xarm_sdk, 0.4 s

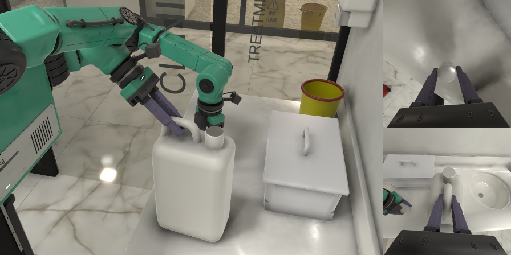R 420 115 298, 71 -8 -70, -12 -99 0, 18. L 447 323 71, -1 0 -100, 73 -68 -1, 44. Camera 585 -489 760, -18 78 -60, 97 22 0
right.set_servo_cartesian([419.6, 115.2, 297.5, -179.9, -45.8, -6.9])
right.set_gripper_position(189)
left.set_servo_cartesian([447.0, 323.3, 70.6, -179.4, 0.5, 47.2])
left.set_gripper_position(466)

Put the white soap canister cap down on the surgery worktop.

right.set_servo_cartesian([419.3, 115.6, 296.9, -179.9, -45.7, -6.9])
right.set_gripper_position(0)
left.set_servo_cartesian([447.1, 323.8, 19.0, -179.9, 0.3, 47.4])
left.set_gripper_position(361)
